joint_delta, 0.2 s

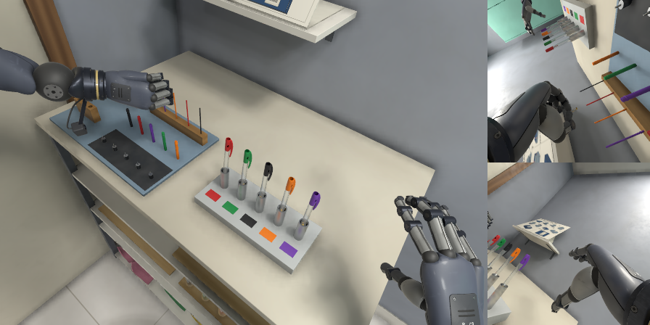R joints 11 61 -39 94 26 38 30, 542 -253 179, 68 60 -42, 31 28 91, 96, tips 15 -12 123, 21 106 124, 4 106 125, -13 107 122, -28 104 102. L joints 41 70 -73 102 -112 -13 101, 589 294 159, 96 6 -28, -7 100 -3, 0, tips 17 -37 107, 19 -51 108, 7 -44 70, -10 -41 62, -22 -40 56. Torso joints 815. Base. Camera 214 -182 553, 58 38 -72, 61 -79 8

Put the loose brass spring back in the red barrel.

Rt500500500i500500500r500500500 L512473490530475508484500t500498499i500502499m500500500r500500500l500500500 B500500500
